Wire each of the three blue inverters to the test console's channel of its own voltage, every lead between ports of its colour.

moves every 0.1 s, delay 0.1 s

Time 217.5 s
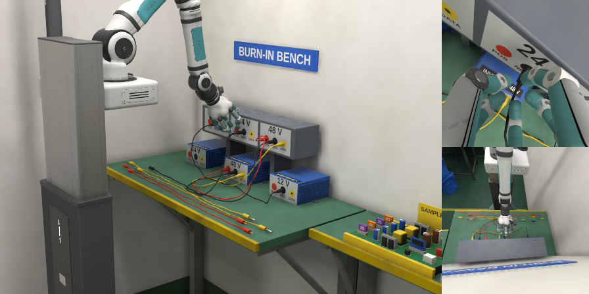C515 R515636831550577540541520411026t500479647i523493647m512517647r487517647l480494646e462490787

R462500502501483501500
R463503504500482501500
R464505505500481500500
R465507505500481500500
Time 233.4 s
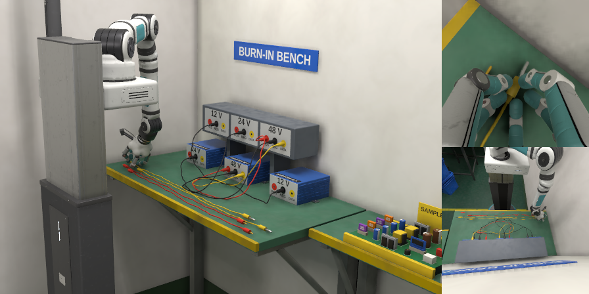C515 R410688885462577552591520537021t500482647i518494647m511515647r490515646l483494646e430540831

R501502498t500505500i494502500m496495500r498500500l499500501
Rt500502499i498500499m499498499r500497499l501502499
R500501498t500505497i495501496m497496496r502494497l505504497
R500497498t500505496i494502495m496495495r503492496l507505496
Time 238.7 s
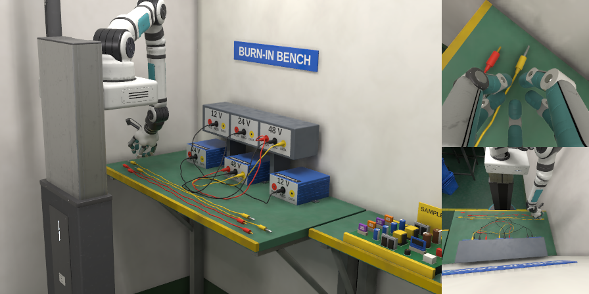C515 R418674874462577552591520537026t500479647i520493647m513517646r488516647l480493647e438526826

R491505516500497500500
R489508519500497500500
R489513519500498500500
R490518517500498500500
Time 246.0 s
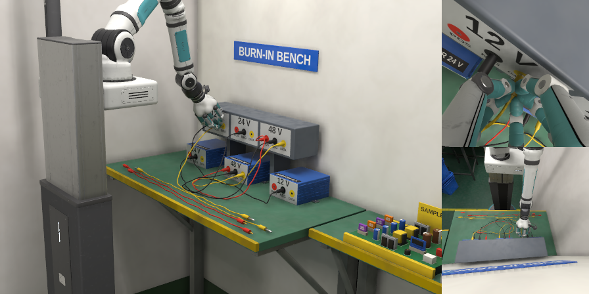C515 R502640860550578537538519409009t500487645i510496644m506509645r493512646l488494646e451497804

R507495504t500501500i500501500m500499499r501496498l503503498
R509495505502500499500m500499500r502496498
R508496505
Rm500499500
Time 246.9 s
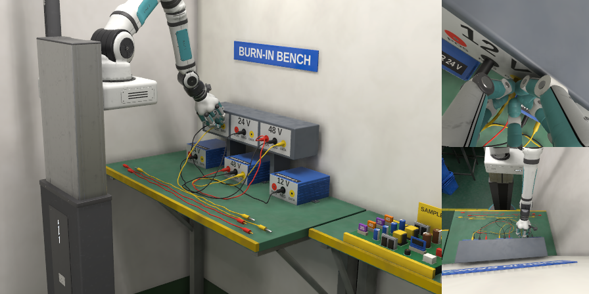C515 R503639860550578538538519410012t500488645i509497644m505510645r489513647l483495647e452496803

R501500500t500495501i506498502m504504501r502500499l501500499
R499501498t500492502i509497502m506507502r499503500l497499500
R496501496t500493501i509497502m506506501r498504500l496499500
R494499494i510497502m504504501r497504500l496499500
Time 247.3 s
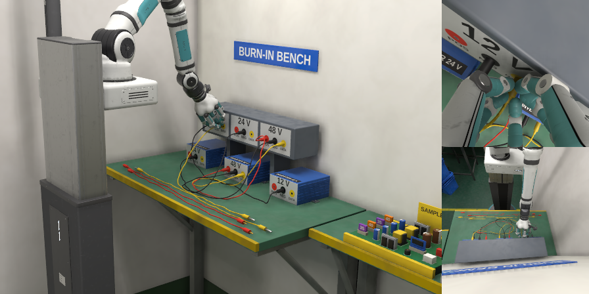C515 R503640860550578538538520410018t500483646i512496645m509513646r490514647l484494646e451496804

R492490490500501500500i509497502r498502500
R489483485500503500500i505499501
R488481473500507500500i501500500
R489484462500512500500i498501500
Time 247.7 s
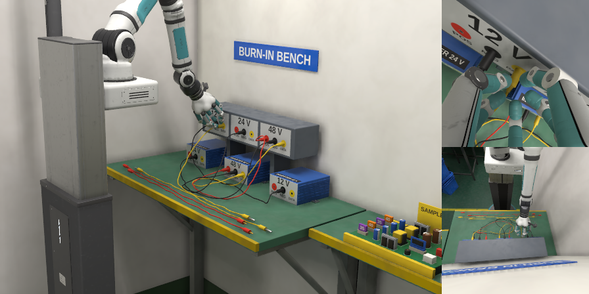C515 R500636857551577537536520409027t500479646i522493647m512517647r487517647l480493646e449492801

R493491455500516499500
R496499452500518499500
R499505451500518500500
R501508451500519500500
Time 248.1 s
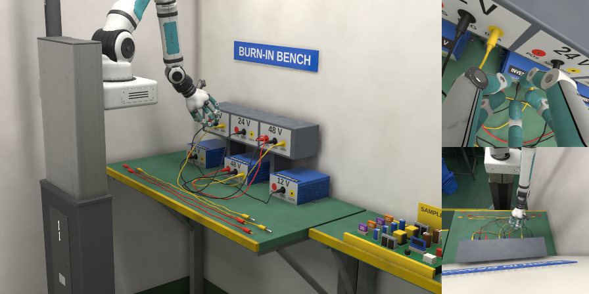C515 R496632838559577525515520403027t500479646i521494647m512517647r487517647l480493646e445486797

R503511452500519500500
R504513453499518500500
R505515453499518500500
R506516453500519499500
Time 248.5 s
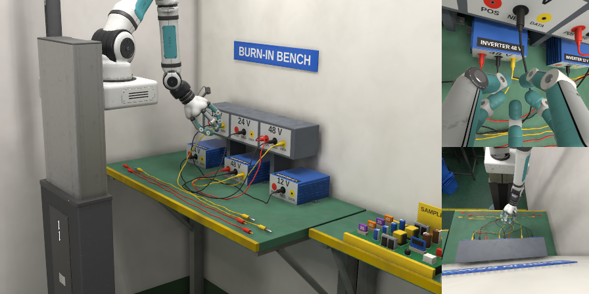C515 R498637817563577508488520403027t500479646i520494647m512517647r487517647l480493646e449488797

R507518453500519499500
R508519454499518500500
R509520454499518500500
R510521454500519500500
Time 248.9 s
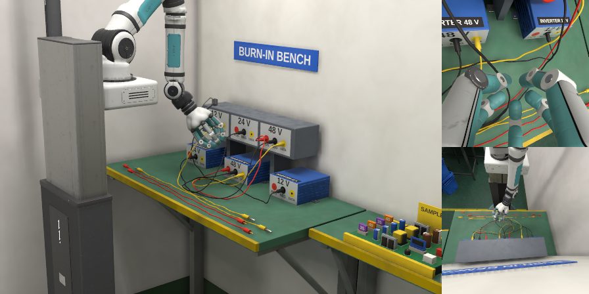C515 R501645796563577490461520410027t500479646i520494647m512517647r487517647l480493646e458495798

R510521454500519500500
R511522454500518500500
R512523455500518500500
R512523455500518500500
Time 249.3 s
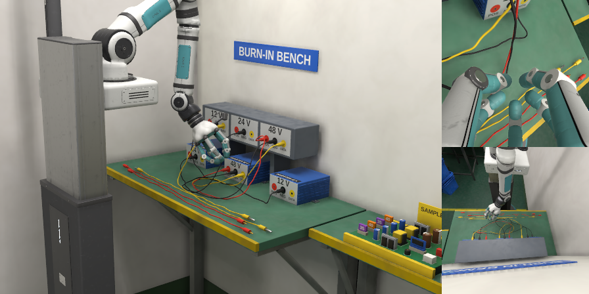C515 R506655775557577472437520425027t500479646i520494647m512517647r487517647l480493646e472505794

R513524456500518500500
R513524457499518500500
R514523460499517499500
R513522466500515499500
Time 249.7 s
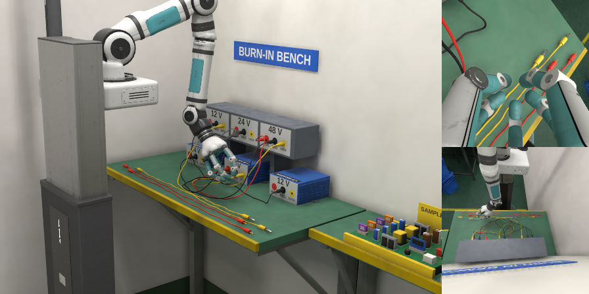C515 R511666755547577457419519445027t500479646i520494647m512517647r487517647l480493646e485516784

R511517474500512500500
R508512483500508500500
R504506492500504500500
hold
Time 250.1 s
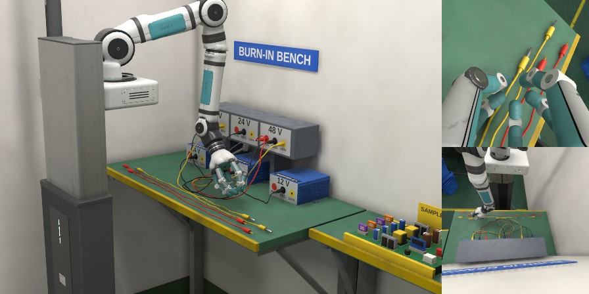C515 R516674743539577449410520461027t500479646i520494647m512517647r487517647l480493646e493524776

hold
hold
hold
hold
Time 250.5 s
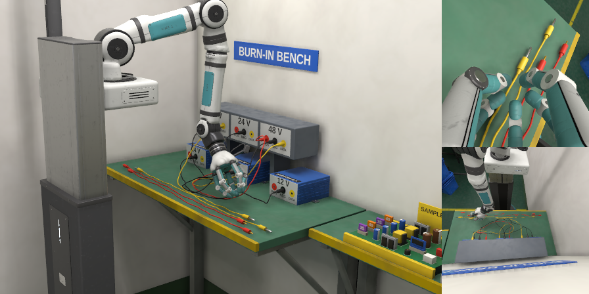C515 R516675743538577449410519462027t500479646i520494647m512517647r487517647l480493646e493525775

hold
R499499500
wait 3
R503501494
R506503488
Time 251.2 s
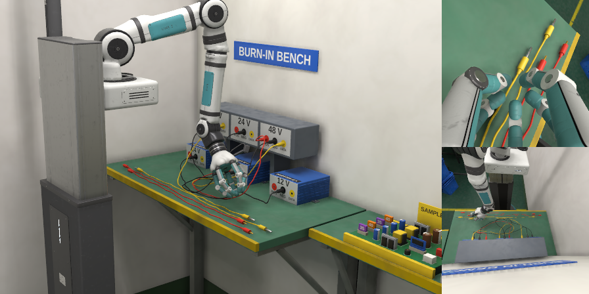C515 R516675743538577449410519462027t500479646i520494647m512517647r487517647l480493646e493525776

R509505482
R510508479
R510514479
R510518481
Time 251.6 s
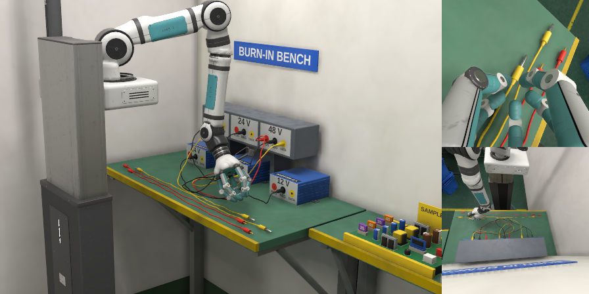C515 R520677736538577449410519462027t500479646i520494647m512517647r487517647l480493646e496527768

R507519486
R503519492
R501515497
R500509499t500501500i498501500m499499500r501499500l501501500
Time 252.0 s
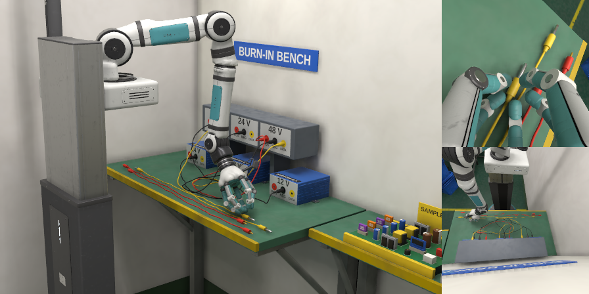C515 R524686730538577449410519462027t500479646i520494647m512517647r487517647l480493646e500536762

R499505500t500505500i495502500m497496500r503496500l505502500
R499503500t500508500i495502500r504493500l507503501
R499503500t500505500i494501500m497496500r501496501l503502501
R500503500500499499500t500505500i494501499m497496500r501495500l504502500
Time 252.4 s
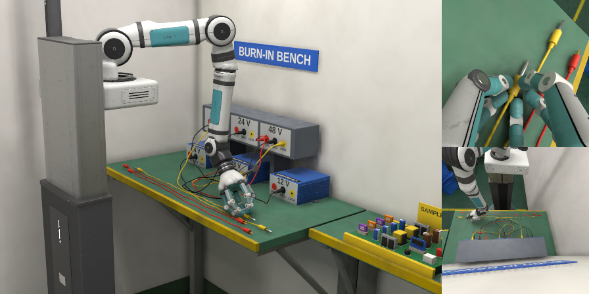C515 R523689730538577449410519462019t500483647i517495647m511514647r492514646l485494646e500539763

R500502500t500502500i497501499r498499500l500502500
R500501500t500504498i495502497m497496497r501494498l504504498
R500498500t500506497i492503496m495493495r503491496l507505496
R500494499
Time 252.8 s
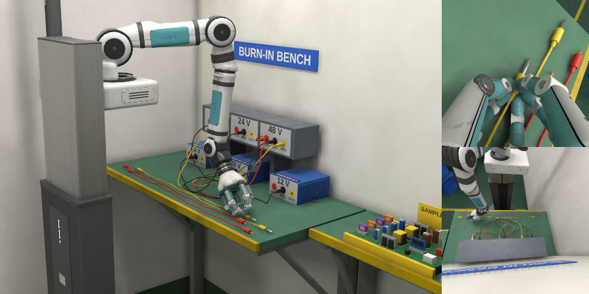C515 R523689731539577449410519461011t500487647i512496646m508511647r495513646l489494646e500539763

R500489499
R499485500r502492496
R498483500l507504496
R499484500
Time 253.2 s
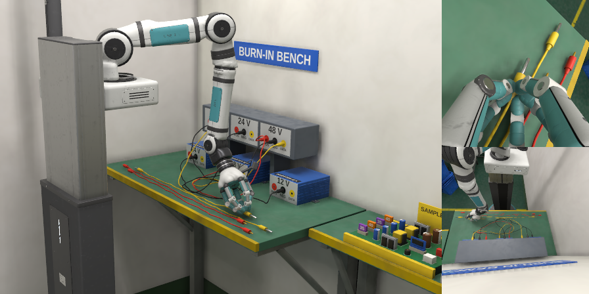C515 R523685731539577449410520461008t500489646i510497645m507509645r495512646l489495646e500535763

R499490499
hold
hold
hold
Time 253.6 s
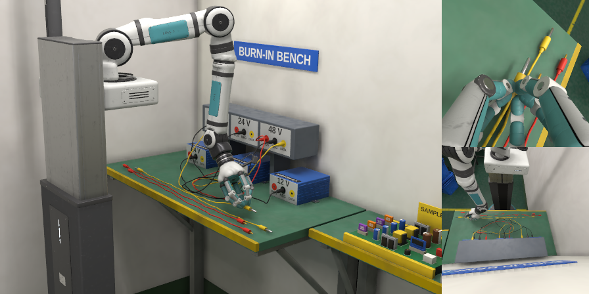C515 R523681731539577449410520461008t500488646i510497645m507509645r495512646l489495646e499531763

R500493500500496500500
R501487500500492500500
R502484501500489500500
R503484502500486500500
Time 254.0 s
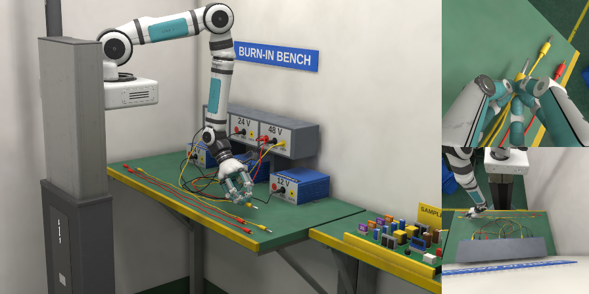C515 R524677731543577452414520454008t500488646i510497645m507509645r495512646l489495646e498528762

R505486503500485499500
R507489503500485499500
R507492504500485499500
R507493505500484499500
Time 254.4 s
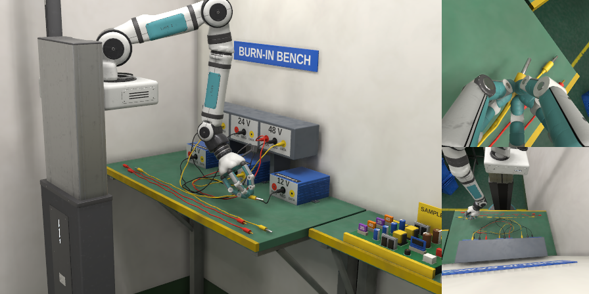C515 R527672733553576463426520435008t500488646i510497645m507509645r495512646l489495646e497523757

R508495506500484499500
R508497505500485499500
R509498506500485499500
R509499506500484499500
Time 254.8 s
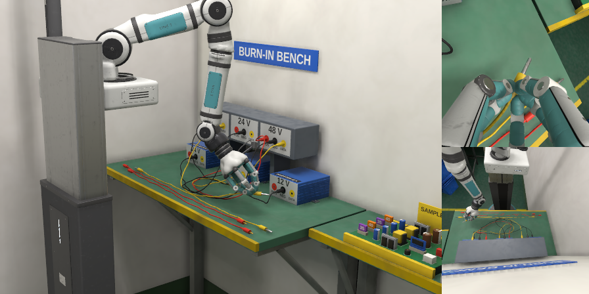C515 R531670736561575476444520420008t500488646i510497645m507509645r495512646l489495646e497521752

R509499506500484499500
R509500507500484500500
R510501507500484499500
R510501507500484499500
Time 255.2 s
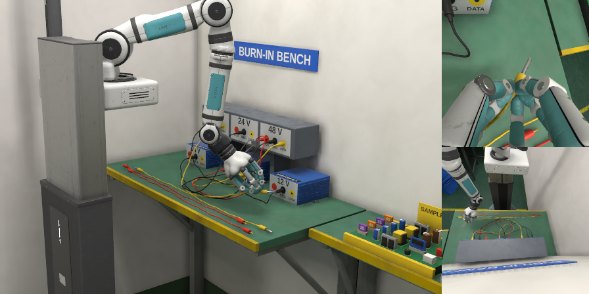C515 R536670740566575492465520408008t500488646i510497645m507509645r495512646l489495646e498522746

R510501507500485499500
R510502507501485499500
R510502507501484500500
R510502506500484500500
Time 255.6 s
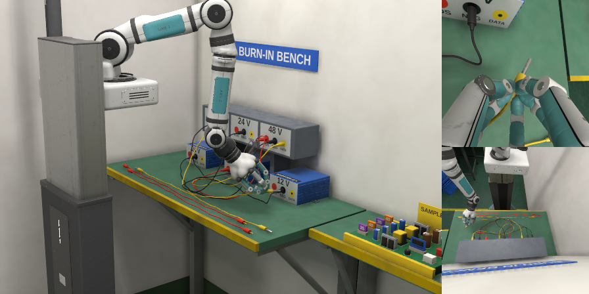C515 R541672744567574508488521403008t500488646i510497645m507509645r495512646l489495646e498523740

R510502507500484499500
R510503508501485499500
R511504508501485500500
R512505508500484500500
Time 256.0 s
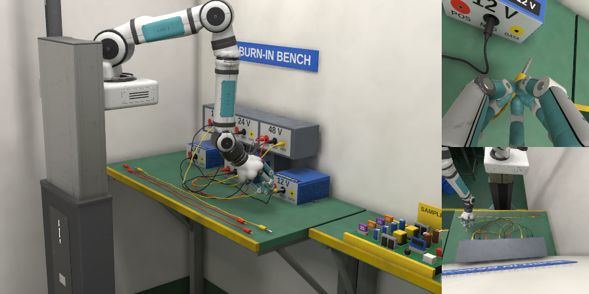C515 R546673748564574523511521403008t500488646i510497645m507509645r495512646l489495646e498525734

R513508510500485500500
R514511511501486500500
R513513509501490500500
R510512507500495500500
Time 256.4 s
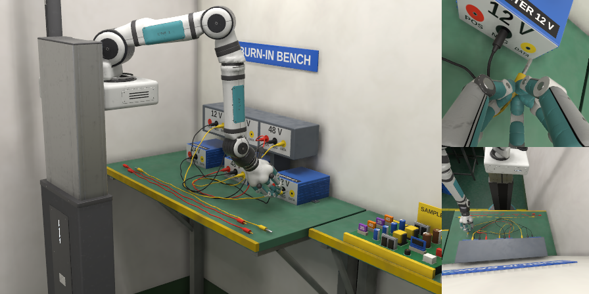C515 R552678752557574537532521408008t500488646i510497645m507509645r495512646l489495646e499530732

R505506505500498500500
R501501502500499499500
R499499500
hold
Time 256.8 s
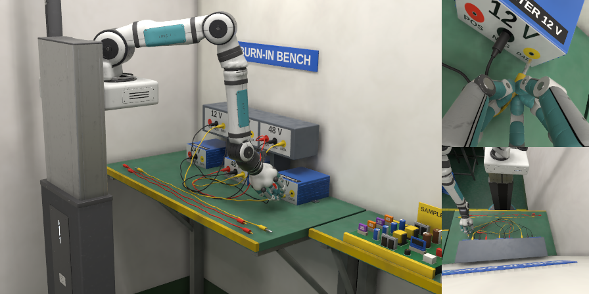C515 R554681754556573539536521409008t500488646i510497645m507509645r495512646l489495646e500535732

hold
hold
R501498502499497501500
R503498503499495502500
R503498502
